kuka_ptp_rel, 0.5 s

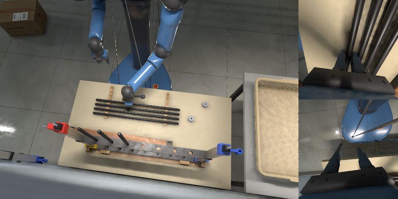R joints -5 -47 135 0 -92 0, 140 -209 737, -7 0 -100, -8 100 1, 54. L joints -35 3 79 0 -82 -56, 381 10 619, 0 0 -100, 100 0 0, 22. Torso joints 619. Base. Camera 819 217 2010, -33 -6 -94, -13 99 -2

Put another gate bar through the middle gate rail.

R: PTP_REL {A1 -0.07, A2 -0.05, A3 0.01, A4 0.00, A5 0.05, A6 0.07}
L: PTP_REL {A1 -0.04, A2 -0.59, A3 3.40, A4 0.00, A5 -2.80, A6 0.02}
L: GRIP(0.3)
